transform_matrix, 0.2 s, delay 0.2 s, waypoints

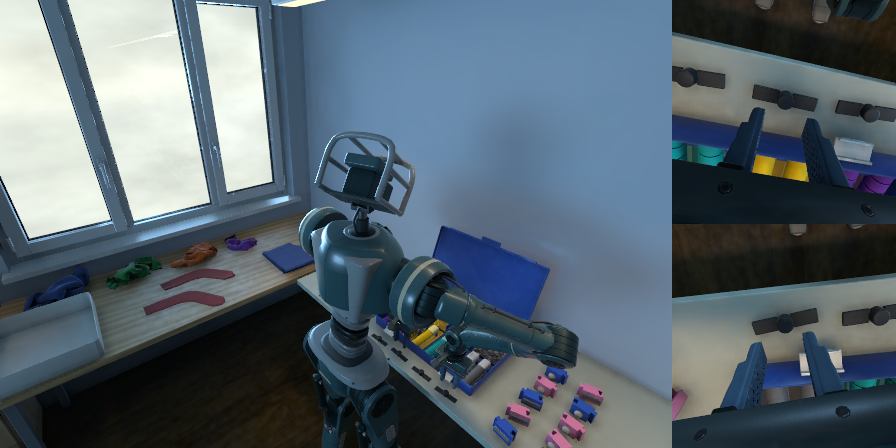R 243 -222 73, 1 1 -100, -12 99 1, 35. L 248 2 75, 0 0 -100, 1 100 0, 36. Base. Camera -546 -633 1064, 55 71 -44, 79 -61 -1
right matrix: -0.992 -0.123 0.011 0.243 -0.123 0.992 0.008 -0.222 -0.012 0.007 -1.000 0.073; gripper: 0.035
left matrix: -1.000 0.013 -0.004 0.248 0.013 1.000 0.001 0.002 0.004 0.001 -1.000 0.075; gripper: 0.036
base: 0.000 0.000 0.000

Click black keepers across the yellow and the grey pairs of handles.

right matrix: -0.992 -0.126 0.008 0.244 -0.126 0.992 0.006 -0.221 -0.009 0.005 -1.000 0.057
left matrix: -1.000 0.001 -0.003 0.249 0.001 1.000 0.004 0.002 0.003 0.004 -1.000 0.057
